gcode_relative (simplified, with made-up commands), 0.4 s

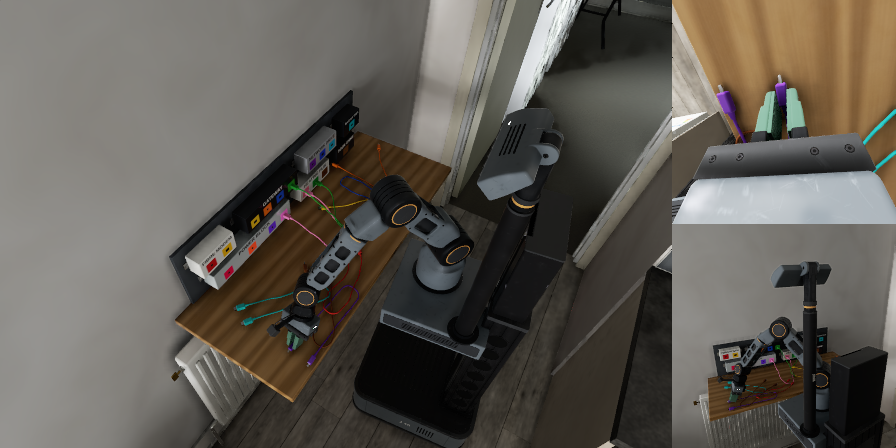R 371 384 919, 7 39 -92, 98 -20 -1, 11. Base. Camera 35 859 2099, 26 -59 -76, -92 -40 0

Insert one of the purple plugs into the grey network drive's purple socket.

G91 G1 X0.4 Y-2.6 Z50.3 A0.0 B-0.1 C-4.3 S0.0
